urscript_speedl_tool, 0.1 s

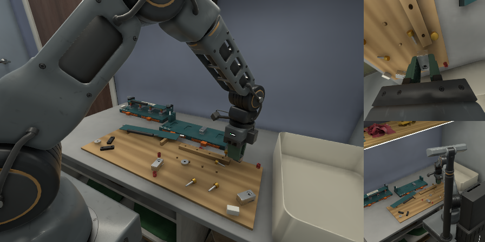R 177 307 436, 0 100 0, 68 0 74, 21. Base. Camera 377, 0 41 91, 100 -1 0

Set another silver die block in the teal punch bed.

speedl(in_tool([0.195, 0.049, -0.034, -0.01, 0.00, 0.89]), a=5)
rq_move(213)
set_base([0.000, 0.000, 0.00])
